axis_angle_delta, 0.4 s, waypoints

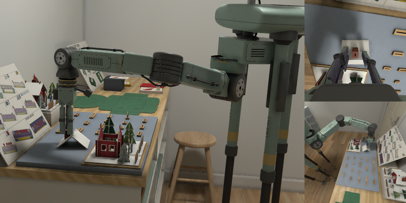R 802 -60 84, 0 0 -100, -26 -97 0, 38. Base. Camera 958 1400 516, -30 -93 -22, -96 29 5

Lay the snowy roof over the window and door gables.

rotation: -0.87 -0.50 0.01 0.5; gripper: 1.4
base: 0.0 0.0 0.0
